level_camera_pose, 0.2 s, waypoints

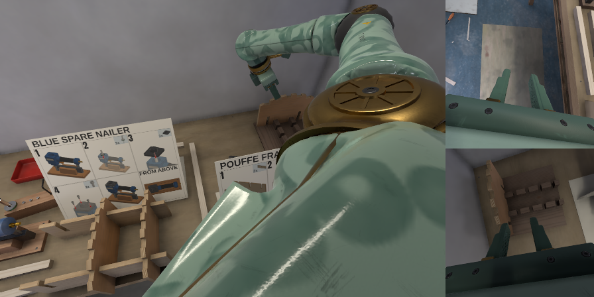R 177 474 625, 50 86 10, 20 0 -98, 36. L -524 549 -237, -58 81 1, 0 -1 100, 33. Base. Head -54 52. Camera 722, -1 79 61, 100 2 0
R544619406550586510520500402036 L369637191442581501500499600033 B500500500 E500500

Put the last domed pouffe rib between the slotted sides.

B494465502
